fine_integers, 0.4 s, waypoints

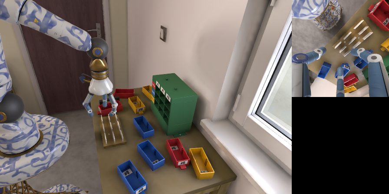R 392 -14 172, -1 -1 -100, 96 29 -1, 69, tips 0 -49 147, 34 20 147, -34 20 147. Base. Camera 383 -635 619, 24 81 -53, 96 -27 4
39211,-1414,17177,-18692,-25185,160,6916,0,-4919,14672,3405,1958,14692,-3406,1957,14692,0,0,0

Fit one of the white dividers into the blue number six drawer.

41756,1970,13102,-22145,-22228,-11,3391,0,-3130,14676,1661,911,14693,-1664,1006,14693,2,0,0
